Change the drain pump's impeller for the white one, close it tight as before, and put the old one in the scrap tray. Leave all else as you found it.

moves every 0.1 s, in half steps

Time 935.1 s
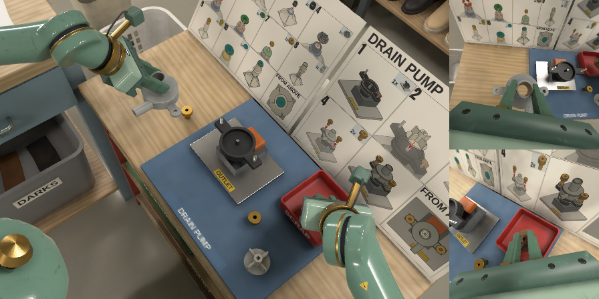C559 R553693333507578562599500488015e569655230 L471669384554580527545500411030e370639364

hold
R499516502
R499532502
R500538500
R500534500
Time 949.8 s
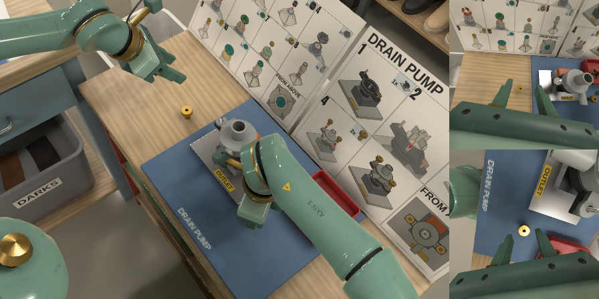C559 R519697326500600501534499594046e555632264 L477670393554580527545500411046e377638366

L496498505
hold
hold
hold
R500516500501500498494
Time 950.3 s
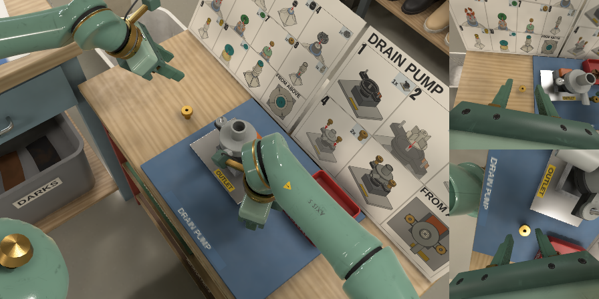C559 R519697326500600500532500595046e555632264 L477670394553580527545500411046e376638366

R501532503500500500492
R499534502500500500500
R500526500
R499514497
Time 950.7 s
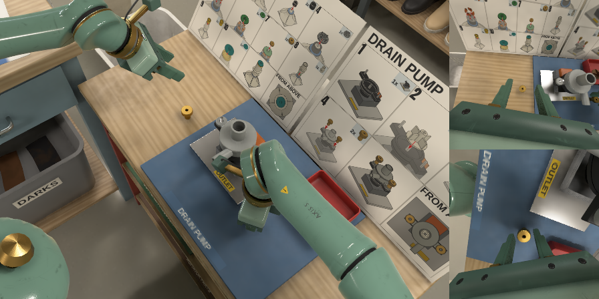C559 R519704326500600500532500595038e555636265 L477670394553580527545500411046e377638366

hold
hold
R500498500500500500462
hold
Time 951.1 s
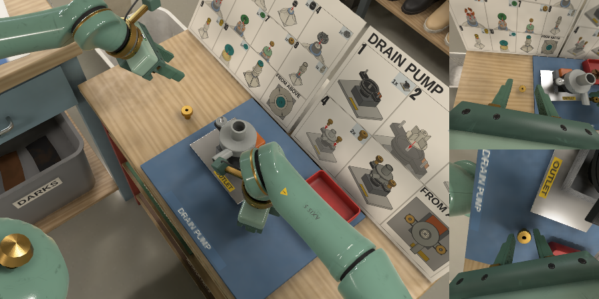C559 R519704326500600500532500595032e555636265 L477670394553580527545500411046e377638366

hold
hold
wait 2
R501476498
R501454498
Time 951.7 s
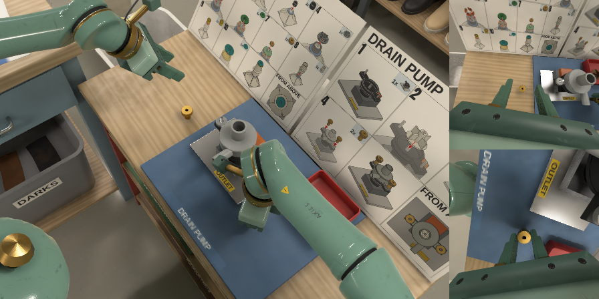C559 R520701327500600500532500595027e555635265 L477670394553580527545500411046e377638366

R498450499
R496460498
R498476499
R501490498
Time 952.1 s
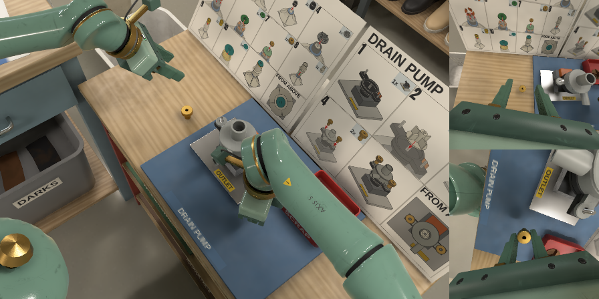C559 R519694326500600500532500595027e555631264 L477670394553580527545500411046e377638366

hold
hold
R499480508500482500500
R498460519500460500500
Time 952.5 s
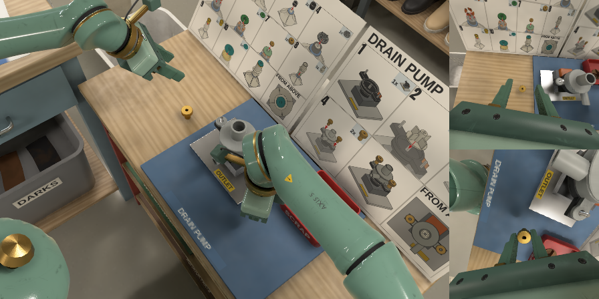C559 R520692328500600500523500597027e554629264 L477670394553580527545500411046e377638366

R497440531500440500500
R496430538502426501500
R497430547503420499500
R497440551501418498500
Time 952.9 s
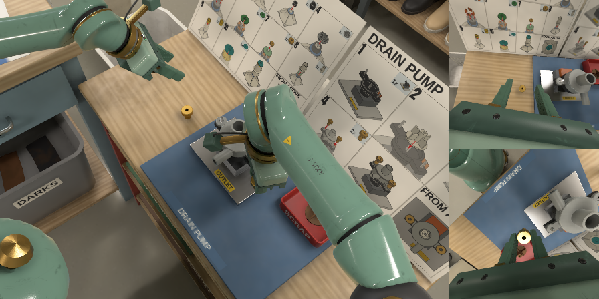C559 R519678337500600500469500595027e548620269 L477670394553580527545500411046e377638366

R497464562500420500500
R496488568502426501500
R498500558503442499500
R498502539503462499500
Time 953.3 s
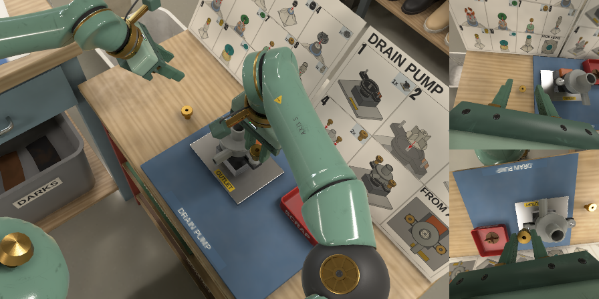C559 R519675350500600500429500570027e536619278 L477670394553580527545500411046e377638366

R498500519503480499500
L499498497
hold
hold
hold
